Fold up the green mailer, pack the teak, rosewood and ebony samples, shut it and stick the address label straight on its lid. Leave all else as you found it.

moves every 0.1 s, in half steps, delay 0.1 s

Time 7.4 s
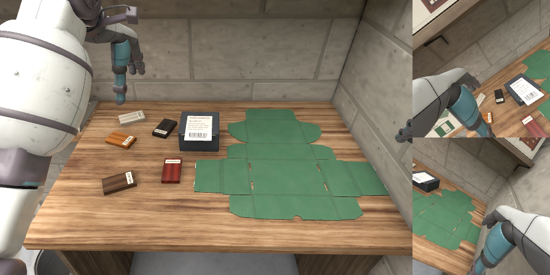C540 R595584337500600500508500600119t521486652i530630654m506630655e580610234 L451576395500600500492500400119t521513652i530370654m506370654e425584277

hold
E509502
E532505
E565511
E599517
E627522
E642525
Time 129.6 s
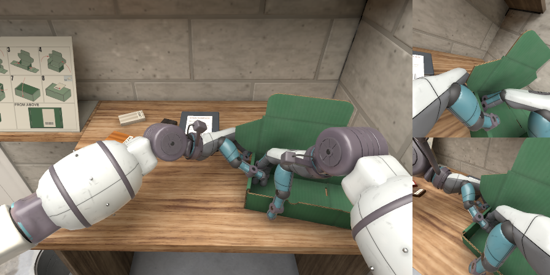C540 R532629352472595484488513598090t522503653i530613655m506612654e577584225 L530623371577554466464494407048t541488653i522394655m508446593e391600291

Rm492521501 L506534501t472507499
Lt475507499
Rt499501501m492522501 Lt473507499
R502536503i503498500m492522500 L502536496t471505498
Lt469505498
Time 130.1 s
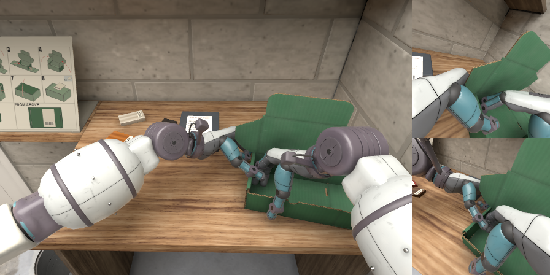C540 R532629352472594484488513598090t522502654i530612655m506612655e577584225 L530623371577554467465493407053t537492653i522392655m508446593e391600291

Rt499502500i503499500 Lt467504497
Rm492523500 Lt467505497
Lt466505496
Rt499502500i502500500 Lt465505496i500499500
Rt499502500i502501500 L498534497503502498500t464505495
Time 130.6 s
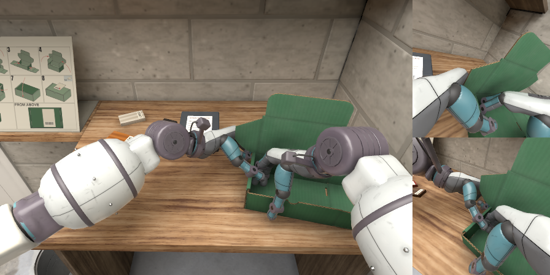C540 R532629352472594484488513598089t521503653i531612655m506612655e577584225 L530622371577554467466492406053t532492653i522392655m508446593e392600291

Rm492524499 L498524497494502502500t463506495i500498500
R502536506 L497514499487502501500t463507494
Ri502502500 L497504499484504501500t465508493i500498500
R503536508m492525499 L496498500479506501500t469509493i500497500
L494494502475504502500
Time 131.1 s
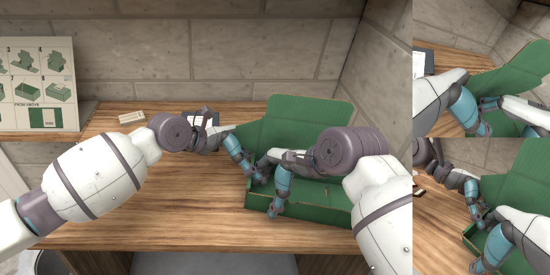C540 R532629353472594484488513598089t521503653i531611655m505613654e577584225 L530620370577551460469475408060t513497652i522389655m509445593e393598293

Ri501504500 L493498504482504502500m500501499
L496504505493506500500t486504495
Ri500504500m494521500 Lt490503497
Rm495519501 L498508501t494502498
R502536499t499502500i499501500m499509501 Lt498502499
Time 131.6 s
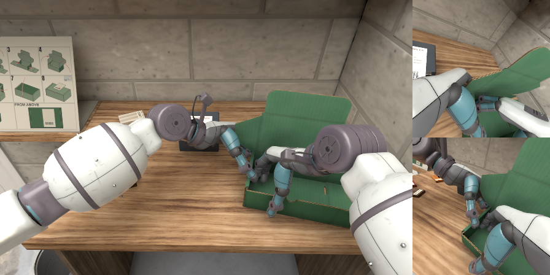C540 R532629354472595484488513598092t522503653i531614655m504617654e577584226 L530618370576547456469466411063t504499651i522387655m509445594e394597295

Rt500505500i499497500m501500501 Lt500501499m500502498
Rt500508500i499494500m501497500 Lt502501500
Rm500497501 Lt504500501
Rm499497501 Lt510501502i500499500
Rt499502501 Lt512495503i500505501m500499500
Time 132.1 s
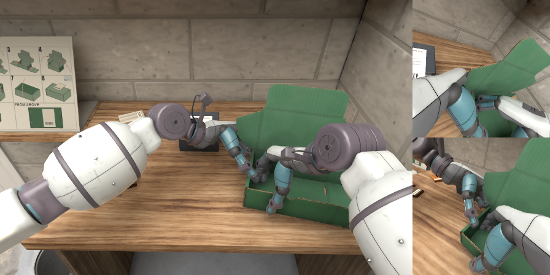C540 R532630355472594483488514598082t522508653i530608655m507614653e577584227 L529618371576547455468467411064t510500651i522385655m509447592e394597295

Rt499500500i500501500m499499502 Lt510490503i500510501m500499497
Rt499499500i500502500e484514508 Lt506485502i501515501m500500496
Rt499499500e464534506 Lt503486500i501515500m500500496
Ri500502500m498500502e447548506 Lt502506499i500497499m500500499
Rm498500502e439550508 Li499495499m500500503
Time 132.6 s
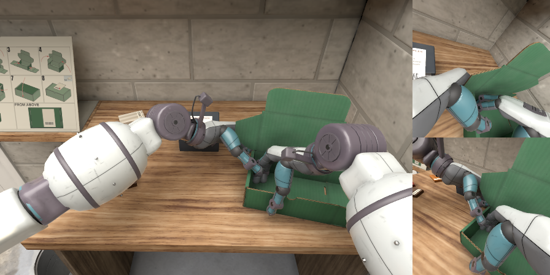C540 R532630355472595483488514598085t522506653i529609655m508614653e572589226 L529619371576548455468468411047t521486654i522391655m509446588e394597295

Rt499500500i500502500e435548510 Lt500511499i499495499m500499507
Re434546511 Li499498500m500499505
R499532491e446534513 Li499501500m500499504
Re471516511 Lm500500501
Li500503500m500500499
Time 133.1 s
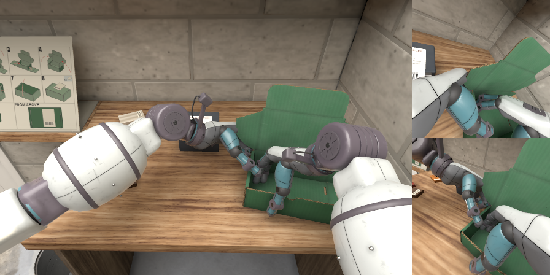C540 R532630354471594484488514598087t522505653i529610655m508614652e560598227 L529618370576548455467468411062t521497653i521384654m509445595e394597295

hold
Li500504500
Li500504501
L499506503495502503500t500502500i500502501
L497504507486504504500
R497528492488500500500t499503500i501500500m498498502 L495502510484510505500
R496520490492500498500t500507500i501497500m498497502 L492504514489520505500t500502501i499501501
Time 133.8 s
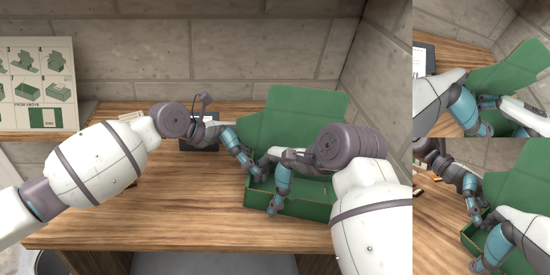C540 R532630354472595484488513598087t522505653i529610655m508615652e559598226 L529618371574546451466462414063t521498653i522384654m509445593e395595298

R495508489498502497500t500513500i500492500m498495502 L491504515498530504500
R495498489501502497500t501521499i500487500m499491501 L488504515506536501500t500501500
R496492490501502497500t501518499 L489506509513534501500i500501500
R498492497t500513499i500490499m500490500 L492510505521526499500t501492501i501507501m500500498
Rt499506499m500490500 L494516499527518494500t501485501i502515501m500501496
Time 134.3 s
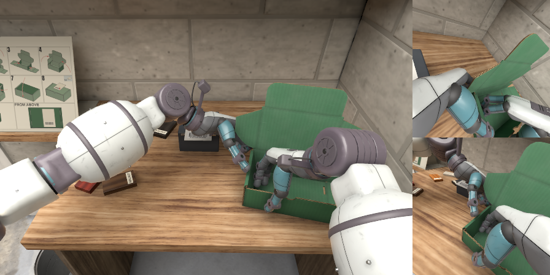C540 R532628353475596488490510599058t523524653i529598655m506607654e560599223 L526619374558550435446465424066t521500653i521383655m509445593e400587306

R499506498498500501500t499503499 L495524496532512491500t501476500i502525501
Rm500495500 L498524494536508489500t500483500i501519501m500500496
Rt500502500 L500524493536506489500t501488499i501514499m500500496
Rt501502500i500501500 L501526490536502486500t501496499i501507499m500500496
Rt501501500 L501528490535498485500t501495499i501507499m500500496e476536458
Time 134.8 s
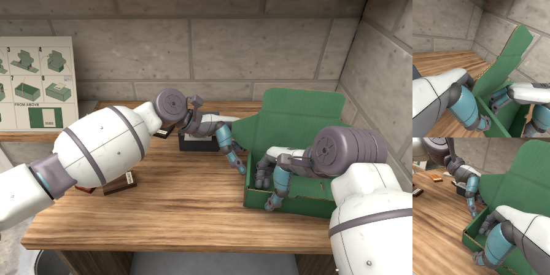C540 R532628353475596487490510599052t521522653i529592654m506597654e560599223 L525623374557564448436493423039t521482654i522399656m509446587e396592301

R496504500500496500500t501501500i501502500m500501500 L504530491531492482500t500498500i500503500m500500499
R489504502499486498500t501496501i501507501m500505501 L510528489525486484500t500500501i500499501m500500502
R489506505499480498500t500498500i501504500m500501500 L516524488517482486500t502501500i499499501
R492512505493484497500t500495500i500507500m500503500 L521518489510484489500t501500500
R490518504489490498500t500492500i501511500m500505500 L524516489505490492500t501499500i500501500
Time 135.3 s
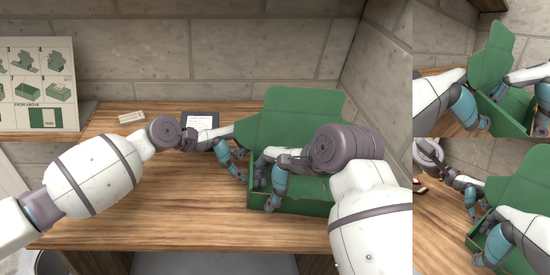C540 R531628353477596485482511598058t521518653i529594654m506599654e561597226 L526627374568566469444519419042t520484654i521398656m509446586e393600291

R489526502489494498500t500488499i502518500m500509500 Lt502498501i500499500
R491530501492496498500t500486499i503523500m500510500 L518514491t505497501i501498500
R491530501493498500500t500492500i504523499 Lt507496501i501498500
R488532500493498500500t500498500i504523498m498508501 Lt508495501
R488530503492496498500i505522498m497509502 Lt509495502
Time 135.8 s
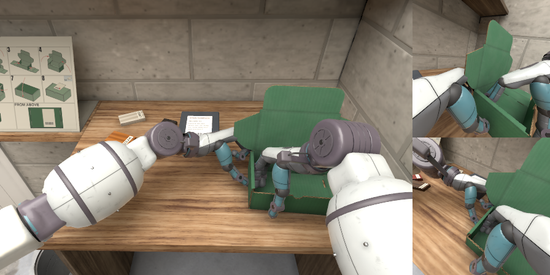C540 R531630353478596481481515597082t521502653i527604655m508605653e561597228 L527628373569565470445521419045t516487653i522396656m509446587e393600290

Rt500502500i505522497m497510502 Lt510495502
Ri506522497m496511503 Lt511495501
Ri507522496m496512503 Lt508501500i500494499m500500506
Rm495513503 Lt506497499i500499499m500500504
Ri508522496m495514504 Lt505493499i500507499m500500499
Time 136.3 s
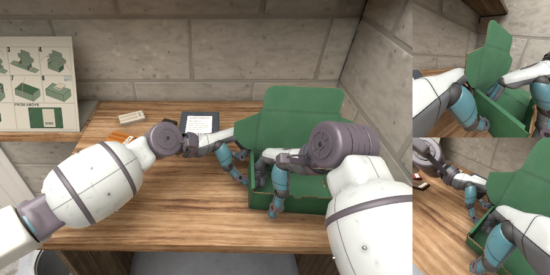C540 R531630353479596482482514597082t521504653i526608655m508606652e561597227 L527628373569566470445521419046t516485653i522392656m509446590e393600290

R489528505i509523496m494514504 Lt506507500i499500499m500500502
Rm494515504 Lt508509501
Ri510523496m493516504 Lt509509501i500497500
Rm493517504 Lt511506501
Ri511523495m492518504 Lt511504500
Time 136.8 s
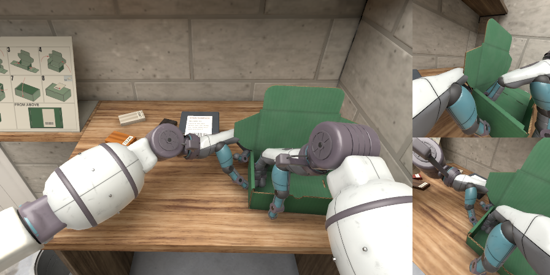C540 R531630353479596482481514597083t521505653i527609655m508607653e561597227 L528628373570565471446521419054t516493653i521391655m509446592e394601290

Ri512523495m491518504 L507504500498500501500t507499500i500502500
R490530506i512523495m491519504 L500500504498510511500t504492501i500506500m500500499
Ri513523496m490519504 L495494508493516519500t503490501i501507500m500501496
R492532505 L495488508483510518500i501505500
R495534503i514518496m489517503 L497486502472500516500t500497500
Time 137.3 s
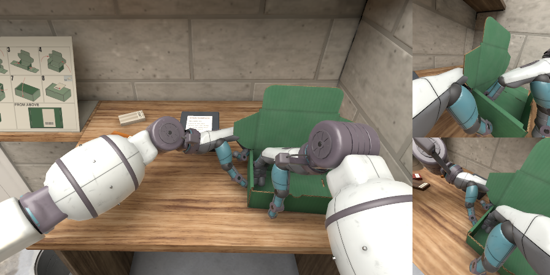C540 R531630353479596482481514597088t521505653i527615654m508610654e561597228 L526627374562570464438514423050t521489653i520391654m509446590e394596296

Ri515516496 L500486500465496513500t500501500i502504501m500500501
Ri515515496m488517502 L501484502463492509500t500505500i502503501m500499503
Ri513512498m488516502 L501484502464490506500t500508500i502501501m500499504
Ri512510498 L501484502464488504500t500506500i502503501
Ri512509498 L502484503465486501500t500506500i502502501
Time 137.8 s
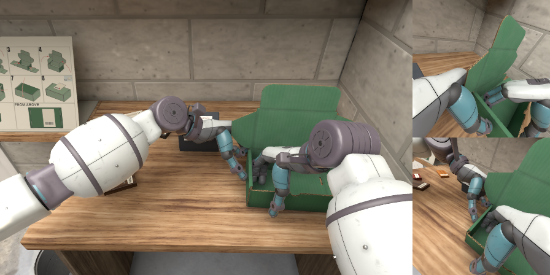C540 R532629354480596483481513597090t521505653i531617654m506612655e561597227 L525623373559561447444484419058t521493654i520385654m509446592e397592301

Ri511508499m490515502 L504488502465484501500t500505500i502502501
Ri511507499 L504490500468482502500
R489536498486496504500i510507499 L506492498475478502500t500498500
Ri510506499m492515502 L507496496486472500500t500493500i501509501m500500498e482520479
Ri509505499m493514502 L510498494493466497500t500493500m500500496e477530465
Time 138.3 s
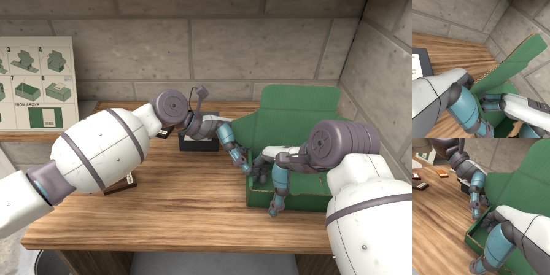C540 R532629354480597483482513597089t521505653i531616654m503612654e561597227 L526619372568548444458462417063t521497654i521381654m509446593e396593299

Ri509504499 L511500491495462496500e477534460
Ri508504499m494514502 L511504491502466496500m500500496e476530463
Ri508503499m495514502 L511510491517478496500e480526465
Ri507502500 L509518492528490496500t500504500i500505500m500500503e486524466
Ri507501500m496514502 L506524491534496497500i500505500m499501506
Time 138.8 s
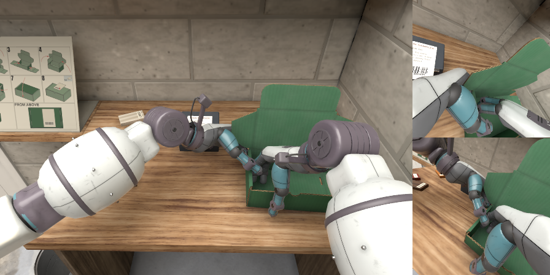C540 R532629354480597484482513598089t521505653i531615654m503612654e561597227 L528619372580547464479466408056t521491654i522385655m509445588e391599292

L506530491537500498500t500504500
Ri506500500m497514502 L505534492537500498500m499499504
Ri506499500m498514502 L505536492531502497500t492502499m500499503
Ri505499500 L506534494518502498500t488501499m500499502
Ri505498500m499514502 Lt486503499m500499501
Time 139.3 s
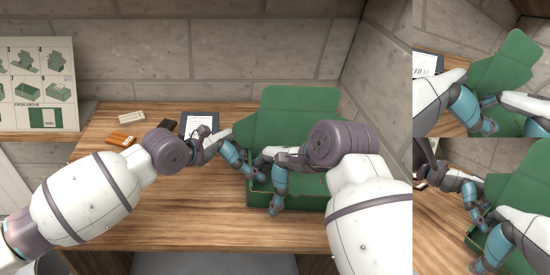C540 R532629354480597484483513598089t521505653i532615654m503612654e561597228 L528622371582554481480495402058t537495653i521387654m508446595e388603285

Ri504498501 Lt483504500m500499499
Ri504497501m500514502 Lt480504500m500500499
R491536496i503497501 Lt478504499m500500499
Rm501513502 Lt475503499i499503501
Ri502496500 L507532493t473503498m500501499
